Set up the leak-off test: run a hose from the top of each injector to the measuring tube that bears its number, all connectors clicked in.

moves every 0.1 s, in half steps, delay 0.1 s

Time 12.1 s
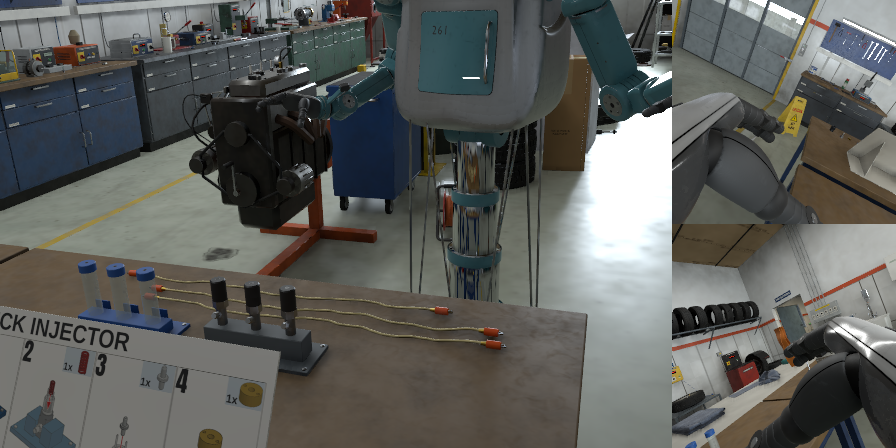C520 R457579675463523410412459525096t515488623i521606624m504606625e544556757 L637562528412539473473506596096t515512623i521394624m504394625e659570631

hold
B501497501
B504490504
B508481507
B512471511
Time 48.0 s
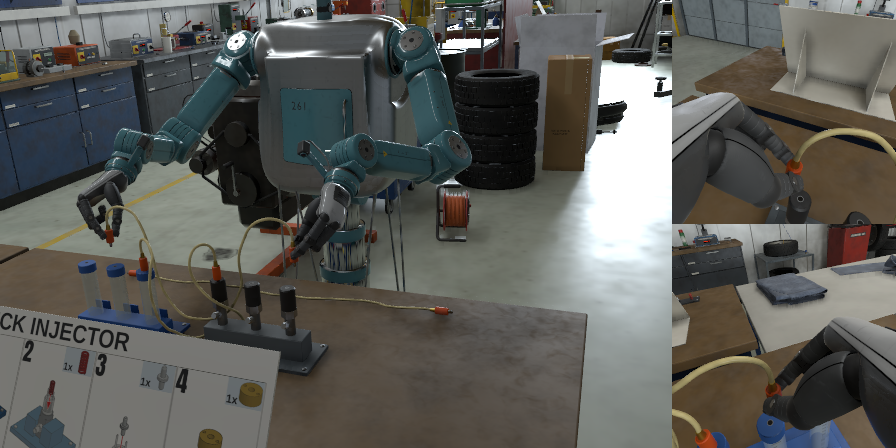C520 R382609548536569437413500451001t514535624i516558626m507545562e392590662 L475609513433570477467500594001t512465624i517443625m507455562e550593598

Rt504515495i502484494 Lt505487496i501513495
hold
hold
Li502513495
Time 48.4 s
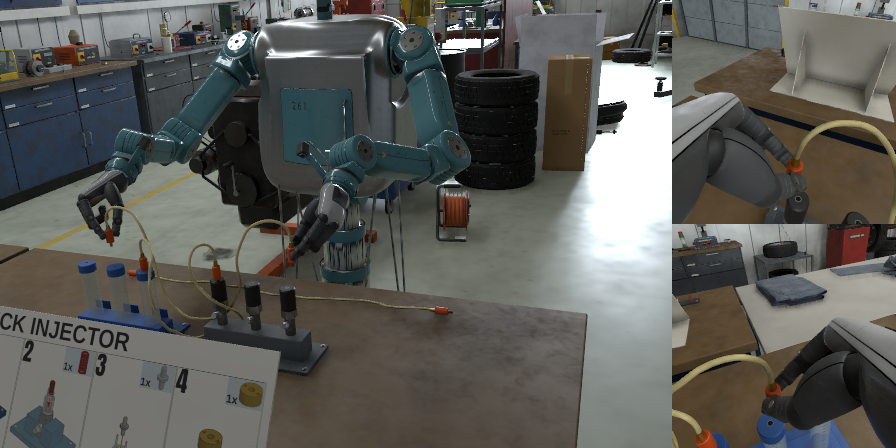C520 R382609548535569437413500451002t515534625i516558626m507545562e392590662 L475609513433570476467500594003t515466624i516443625m507455562e550593598

R500500500
hold
hold
hold
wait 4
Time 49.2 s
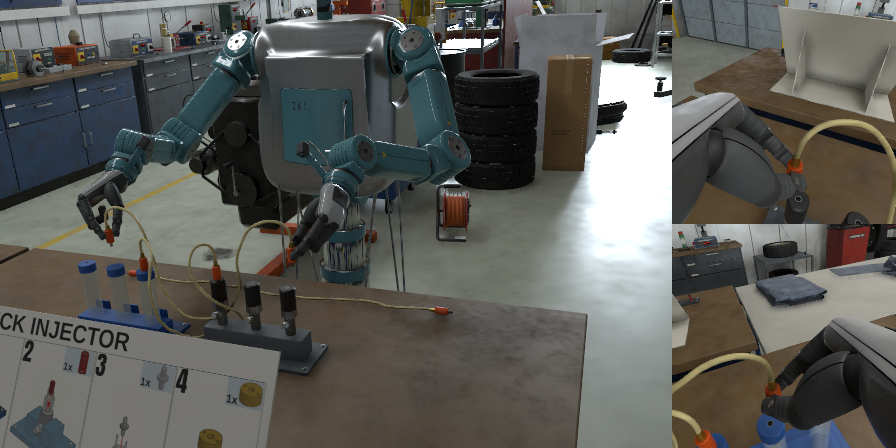C520 R382609548535569437413500451002t515535625i516558626m507545562e392590662 L475609513433570476467500594003t515466624i516443625m507455562e550593598

R503514494 L494514497
R507528489498500501500t501516495 L485528495
R508534486 L484534496
R507532489499500503500 L488532495
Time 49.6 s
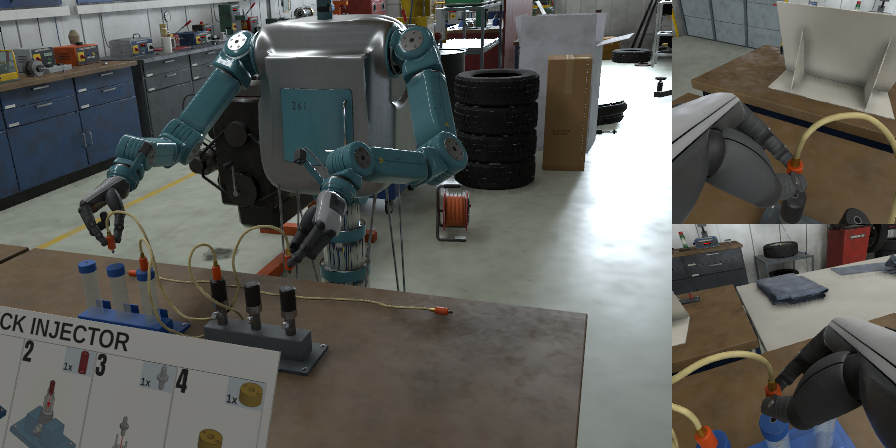C520 R383614546535569437413499451002t515534625i516558626m507545562e394591661 L473614512433570477467500595003t515466624i516443625m507455562e547594598

R504524495e503500498 L494526497
R502518499 L496518498
R496512498 L499512498
R499510498 L501510497t501486495
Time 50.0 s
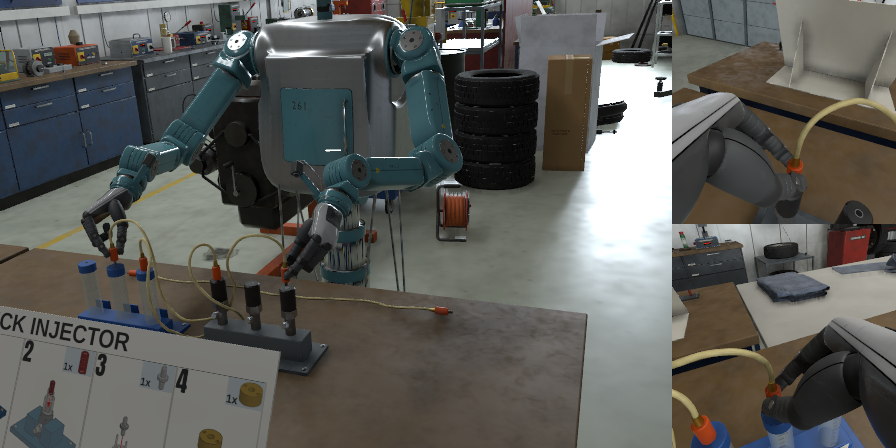C520 R383618546534569437413498451002t515534625i516558626m507545562e394591661 L472618511433570477467500595003t515466624i516443625m507455562e546595599

R502508499 L502508499
R500510500 L501510502
R500510500t502518494i503483494 Lt501483494i503516494
Rt502521492i504480492 Lt501480493i503519492
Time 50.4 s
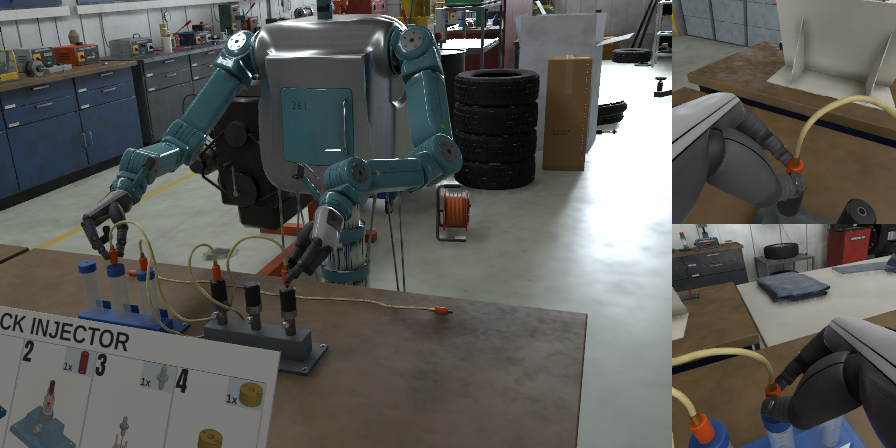C520 R383619545534569436413498451002t515534625i516558626m507545562e395591661 L472619511432570476467501594002t515466624i516442625m507455562e546595599

Rt502523491i504477491 Lt502478492i504522491
Rt502526489i503474488 Lt502475490i505524489
Rt503528488i502471486 Lt502472488i505527487
Rt503530486i503469484 L497508499500500500500t503471487i506528486
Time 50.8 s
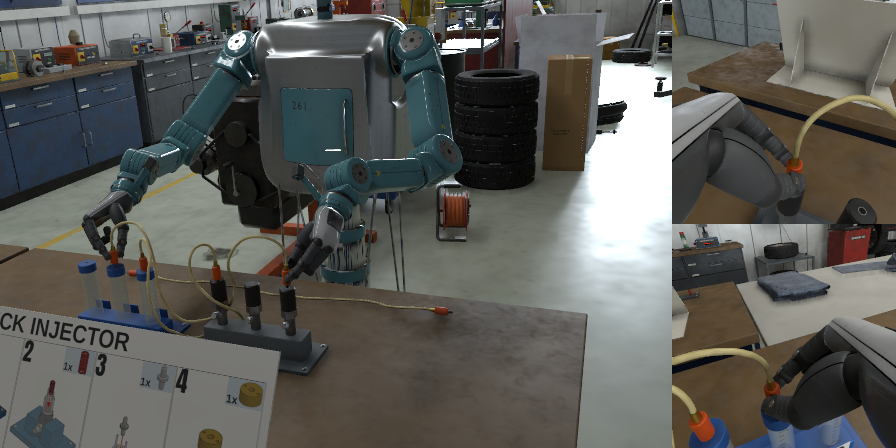C520 R383619545534569436413498451001t515535624i518558627m507545562e395591661 L472619511432570476467501594002t515466624i516443625m507455562e546595600

R499512498t504530486i504469484 L498510501495500499500
R499518498 L497514502488500495500
R500524500 L497518502
R498528501 L498520501
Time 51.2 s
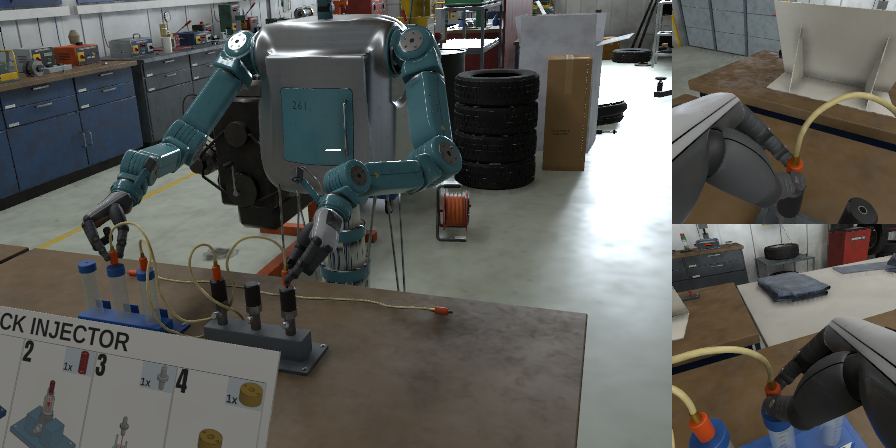C520 R383619545534569436413498451001t515536624i517558626m507545562e395592660 L472619512433569472467507594001t515465624i516443625m507455562e545596601

R498528501 L499520498t502472488
hold
R500524500
hold
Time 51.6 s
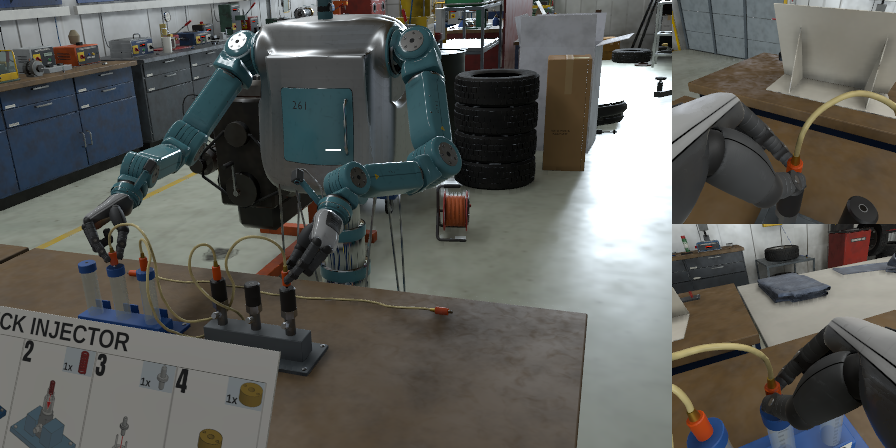C520 R383620545534568435413497451001t516536624i517558626m507545562e396592661 L472620512433569472467507594001t515465624i516443625m507455562e545597601

L499518498
R501528502501500506500 L499524498
R504532502497500511500 L500530500
R504538502499500510500t501529487 L500534500
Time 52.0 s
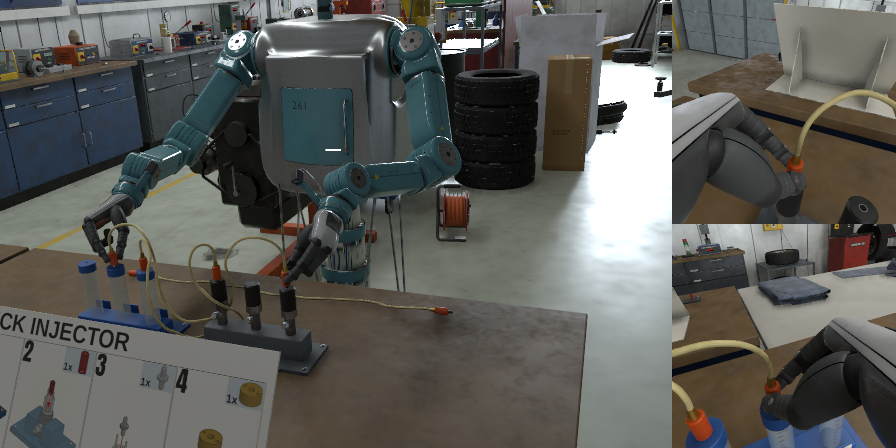C520 R383620545531568434413492451000t517536624i516558627m507545562e396593661 L472620512433568471467507594001t516465624i516443625m507455562e545597601

R501540502 L499540498
R500534500504502500500 Lt503472488
hold
hold
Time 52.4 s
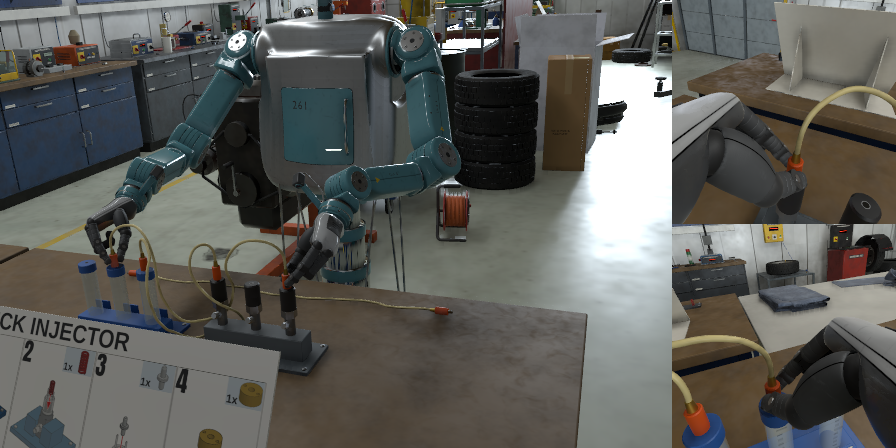C520 R383621545530567432413490452000t517536624i516558627m507545562e397594662 L472621511433568471467508594001t517465624i516442625m507455562e545597602

hold
R500518500503500501500 L500516500502500499500
R500504500500500500500t501522491i504475489 L500504500500500500500t501479492i504522491
R500502500t500508498i501491498 L500502500t500493498i501508498
Rt501500500i501500500 Lt501500500i500499500
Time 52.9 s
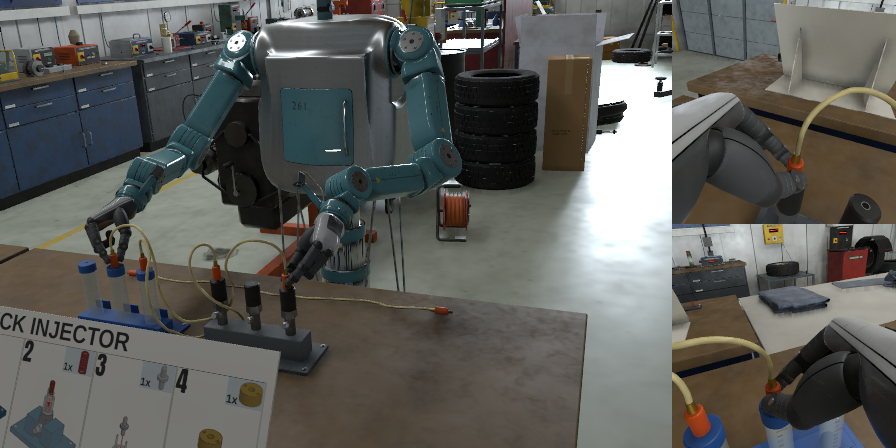C520 R383621545530567432413489451001t516536624i516559627m507545562e397595663 L472621511432568471468508594002t517465624i516442626m507455562e546598602

Rt501499500i501501500 Lt501501500
Rt501499499i500501499 Lt501502500i500499500
Rt500498499i499502499 Lt500502500i500498500
Rt499495500i499506499m500500502 Lt499505500i499494500m500500502
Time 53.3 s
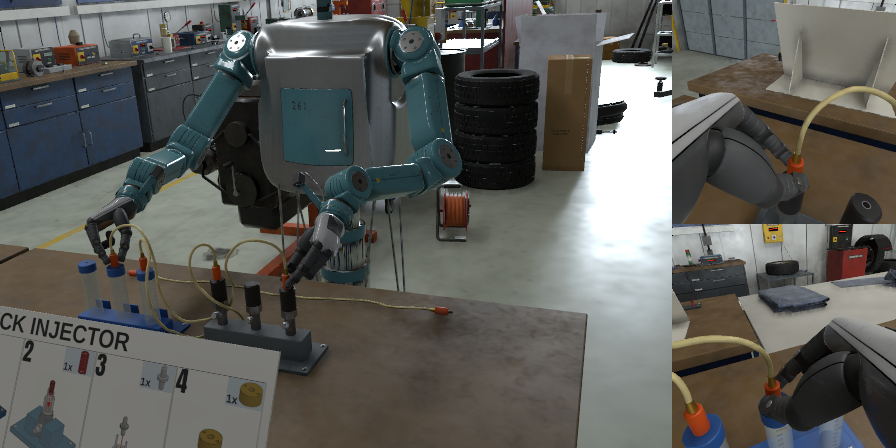C520 R384621546530567432413490451005t517534624i516561626m507545562e397595663 L472621511433568471468508594006t517468624i516440626m507455562e546598602

Rt498490500i499509499m500497504 Lt498507500i499493499
Rt498493500i499506499m500500505 Lt498504500m500501507
Rt499497501i500502500m500498505 Li500498500m500503506
Ri500499500m500500506 Lm499501507
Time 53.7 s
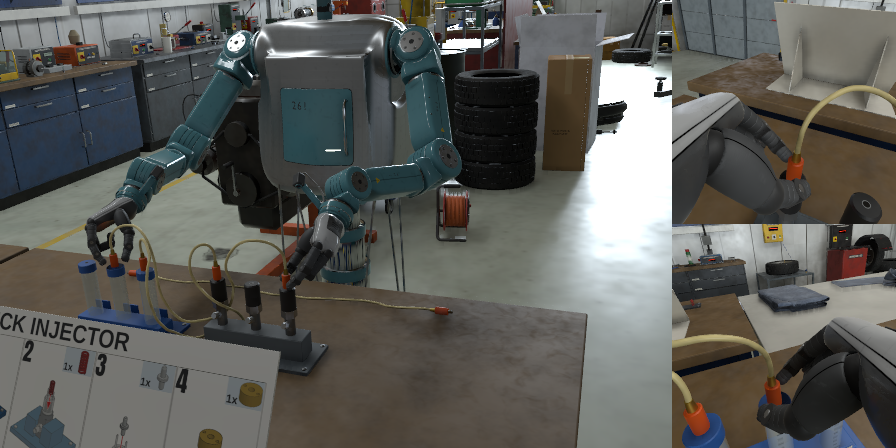C520 R383621546530567432413490452016t516526624i515569625m507544567e397595663 L472621511433568471468508594014t516473624i515433625m507456568e546598602

Ri500498500m500500506 Lm499500505
hold
Rm500500502 Lm500500502
Rm500500502 L500500500m500500502
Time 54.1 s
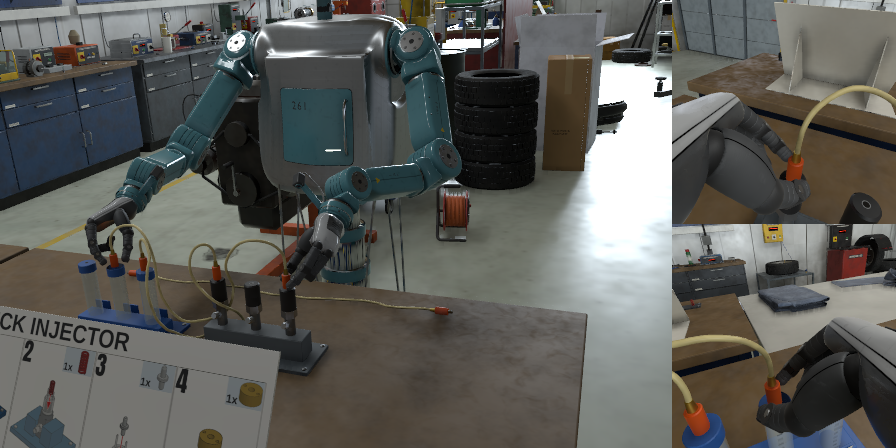C520 R383621546530567432413490452014t516526625i515567625m507543573e397595663 L472621511433568471468508594013t515473624i515433626m506457573e546598602

R498498504 L504498502
R491488524 L523488512
R484478548502498503500 L548478523500500496500e559498505
R482474568512494514500 L567472533500504484500e578488503
R481476576523492524500 L576476539501510469500
